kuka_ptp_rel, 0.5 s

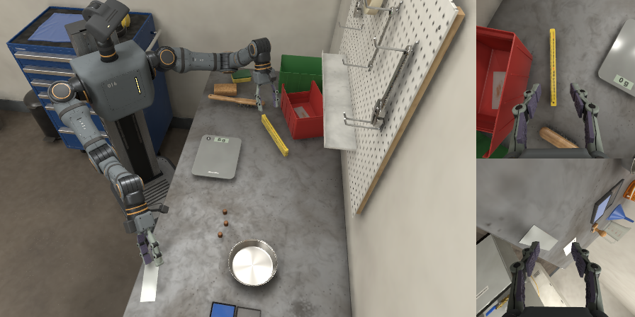R joints 58 -3 63 -14 -75 75, 796 -232 60, 71 -19 -67, 69 33 64, 60. L joints 38 67 99 76 -105 -3, 513 448 131, 41 -11 -91, -26 -97 0, 56. Torso joints 587. Camera 1287 -268 1003, -53 39 -76, 59 81 0

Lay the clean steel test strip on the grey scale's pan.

R: PTP_REL {A1 2.08, A2 -2.35, A3 -6.63, A4 -10.70, A5 -1.21, A6 -27.12}
